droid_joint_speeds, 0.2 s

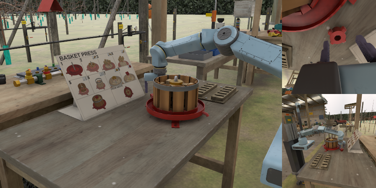R joints 25 71 43 48 -68 86 -151, 745 -134 857, 0 0 -100, 74 68 0, 62. Torso joints 506. Base. Camera 93 908 1256, 56 -76 -32, -81 -59 -1

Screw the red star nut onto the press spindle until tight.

[0.01, 0.08, -0.01, 0.06, 0.01, -0.15, 0.10, 0.14, 0.000, 0.000, 0.000, 0.00]
